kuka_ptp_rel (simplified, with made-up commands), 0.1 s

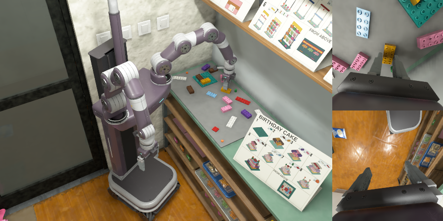R joints 14 12 26 124 0 18 -14, 326 -253 965, 0 0 -100, 0 100 0, 94. L joints 58 50 15 84 0 30 -50, 302 570 876, 0 1 -100, -13 99 1, 31. Torso joints 755. Base. Camera 977 -924 2231, -44 56 -70, 79 61 -2

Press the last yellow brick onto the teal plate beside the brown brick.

R: PTP_REL {A1 0.04, A2 -0.01, A3 0.01, A4 0.01, A5 0.03, A6 -0.02, A7 -0.06}
L: PTP_REL {A1 0.06, A2 0.48, A3 0.05, A4 -0.34, A5 0.00, A6 -0.21, A7 -0.07}
